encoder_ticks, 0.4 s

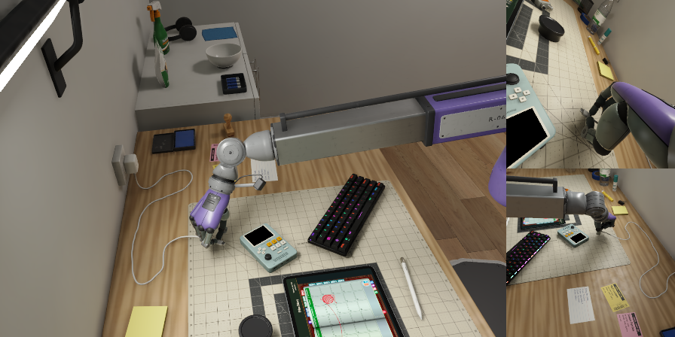R joints -41 83 318 33 -62 -66, 628 633 28, 4 0 -100, -11 99 0, 0, tips 18 37 104, 19 55 103, 7 33 78, -8 30 71, -17 31 63. Torso joints 566. Camera 57 1143 821, 52 -61 -60, -78 -62 -5
1580,2994,318,2419,1338,1296,0,18,37,104,19,55,103,7,33,78,-8,30,71,-17,31,63,566

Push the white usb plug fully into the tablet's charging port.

1568,3002,279,2381,1392,1398,0,18,39,102,20,52,101,7,33,78,-8,29,69,-17,31,64,566
